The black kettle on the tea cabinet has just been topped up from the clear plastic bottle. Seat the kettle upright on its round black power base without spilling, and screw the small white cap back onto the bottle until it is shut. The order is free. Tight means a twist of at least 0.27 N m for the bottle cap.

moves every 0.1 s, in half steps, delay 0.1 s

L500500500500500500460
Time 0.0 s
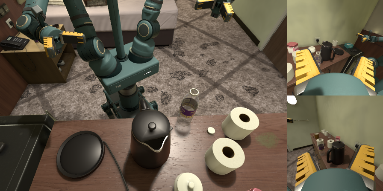C552 R437575361586507449451481415087e405543464 L563570404437507423422489562087e530535488

L494508494498502500460
L481518485496506498460
L462536468492510499500
L445554453488516499500
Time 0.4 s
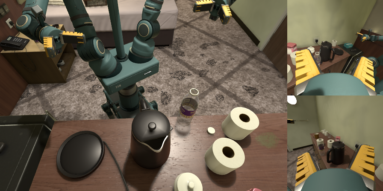C552 R437575361586507449451481415087e405543464 L560572402435506424424491564086e531535487

L432568444486520497460
L430570442484520497479
L428572443484518497500
L430572442484514497500
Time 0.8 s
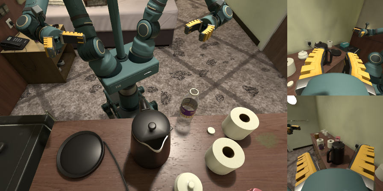C552 R437575361586507449451481415087e405543465 L546586390425499433433500575048e539537480

L430572442484508497500
L428572443484504499500
L430570442486496499500
L428572441486490499500
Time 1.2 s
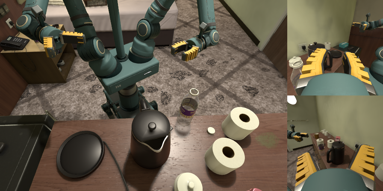C552 R437575361586507449451481415087e405543465 L532601378422493438438509578040e550542466

L428572441484482499500
L430572442484476501500
L430572440484470503500
L430572438484466503500
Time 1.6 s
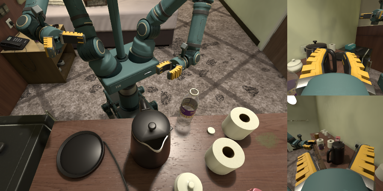C552 R437575361586507449451481415087e405543465 L517615366430485430428518568040e558551449

L432570440484464503500
L434568442484464503500
L443560452486468503500
L460546465490476503500
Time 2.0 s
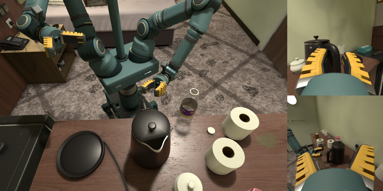C552 R437575361586507449451481415087e405543465 L502630354449474418414522546040e563568424

L479526479494484502500
hold
hold
hold
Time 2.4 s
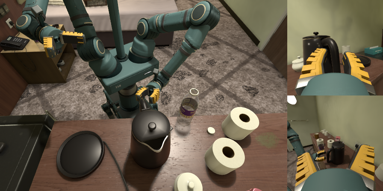C552 R437575361586507449451481415087e405543465 L498634350457471415410523538040e561578413

L500500500
hold
L498500498
L493498488
L486496477
L480496467
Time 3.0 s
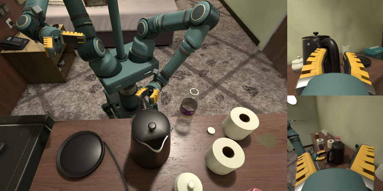C552 R437575361586507449451481415087e405543464 L497634349457471415410523537040e561578412

L477498461
L479500457
L481500459
L484498465
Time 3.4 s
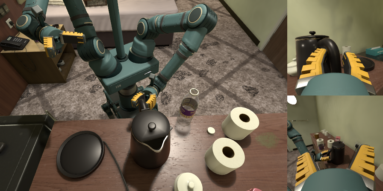C552 R437575361586507449451481415087e405543464 L493634341457471415410523538040e557579408

L486500475
L493500484
hold
hold
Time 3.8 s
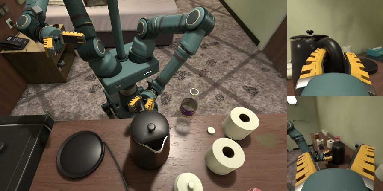C552 R437575361586507449451481415087e405543465 L491634336457471415410523538039e555581406

L500498500500500500490
L500498500500500500490
L500498500500500500490
hold
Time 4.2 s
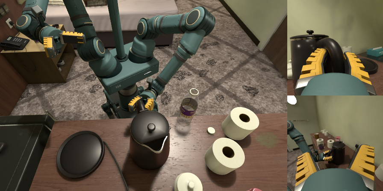C552 R437575360586507449451481415087e405543464 L491634336457471414410522538039e555581406

L498498502498502498465
hold
L500498500500500498500
hold
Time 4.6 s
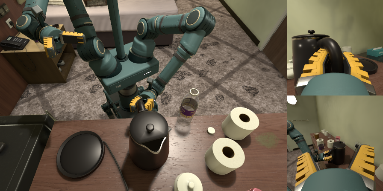C552 R437575360586507449451481415087e405543464 L491634336457471415410522538018e555581406

hold
hold
hold
L500498500
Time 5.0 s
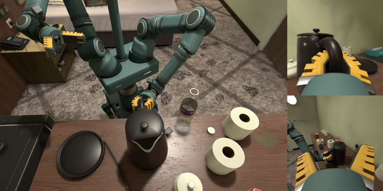C552 R437575360586507449451481415087e405543464 L491634336457471414410521538000e555581406

L498484500
L498466500
L498448500
L498436498
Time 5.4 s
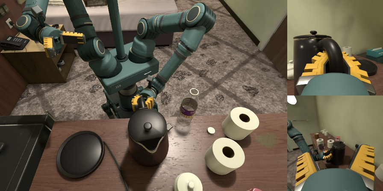C552 R437575360586507449451481415087e405543464 L491630336457473414410521538000e555578407

L498432496
L494430496
L480436497492502499500
L462444496492506499500
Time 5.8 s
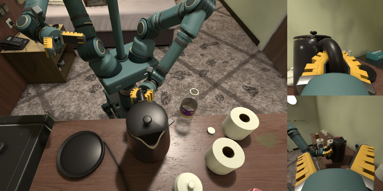C552 R438575360586507449451481415087e405543464 L490617335457473414410521538000e553568414

L436464496494510498500
L420482495494512498500
L410492498494514498500
L412492498494514498500
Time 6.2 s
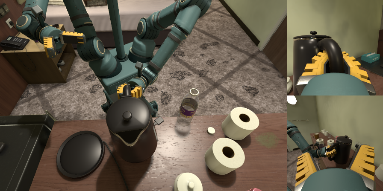C552 R437575360586507449451481415087e405543464 L477611335451472417413521544000e548564413

L412492498496514498500
L410492498496514498500
L410494498496514498500
L410494498494514498500
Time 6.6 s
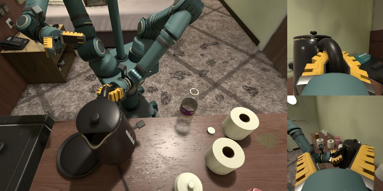C552 R437575360586507449451481415087e405543465 L458610334443472423418521553000e539566406

L410492500494514498500
L412492500494514498500
L412492498496514498500
L414494498496514498500
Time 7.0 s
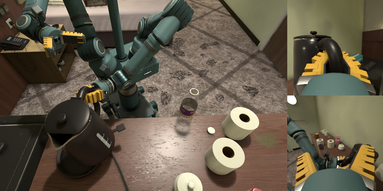C552 R437575360586507449451481415087e405543465 L439610333435472429424521561000e530569399

L430494499494510500500
L448494499494508500500
L474494500
hold
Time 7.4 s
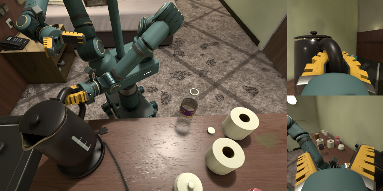C552 R437575360586507449451481415087e405543465 L426609333430472434429521567000e521572395

hold
hold
L500496500492500501500
L500502498490500499500
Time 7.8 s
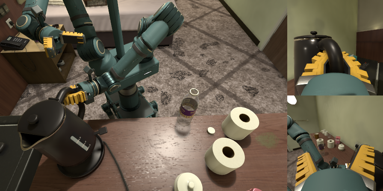C552 R437575360586507449451481415087e405543464 L426609333430472434428521567000e520572395

L502516496
L503530492
L503540492
L503542490
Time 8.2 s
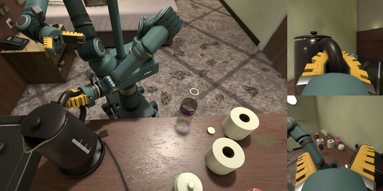C552 R437575360586507449451481415087e405543464 L426614331430471435429523566000e520575393

L503544492
L503540492
L502534498
L502526502
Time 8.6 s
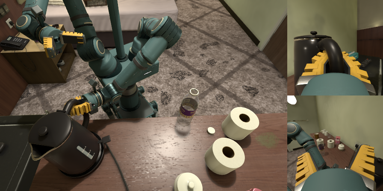C552 R437575360586507449451481415087e405543465 L427624330430471435429523566000e519582389

L508524507
L511522511
L513520511
L509516509
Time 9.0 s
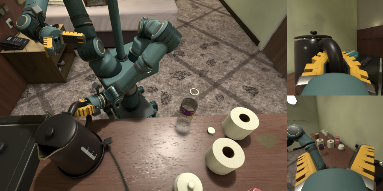C552 R437575360586507449451481415087e405543464 L429629331431469435428523566000e519586387

hold
hold
L500506500
hold
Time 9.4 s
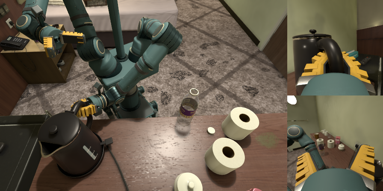C552 R437575361586507449451481415087e405543464 L429630332431469435428523566000e520587387

L500508500504500498517
hold
hold
hold
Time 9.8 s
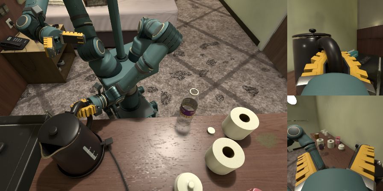C552 R437575361586507449451481415087e405543464 L429630332430471434428523566020e520586387

L500502502
hold
L504502504
L511502509
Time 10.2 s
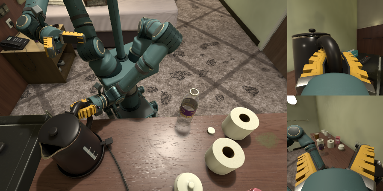C552 R437575361586507449451481415087e405543464 L429631332430471434428523566024e520586387

L517500515500500500522
L519500517
L517500513
hold
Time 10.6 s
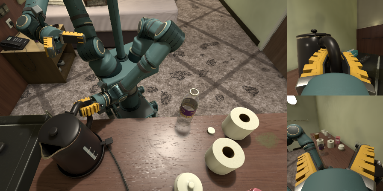C552 R437575361586507449451481415087e405543464 L433631335430471434428523566025e523585388

hold
hold
hold
hold
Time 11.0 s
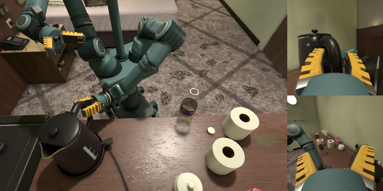C552 R437575361586507449451481415087e405543464 L433631336430471434428523566048e524585388

L513500513
L530498528
L556494534506498500500
L574488531514496499500
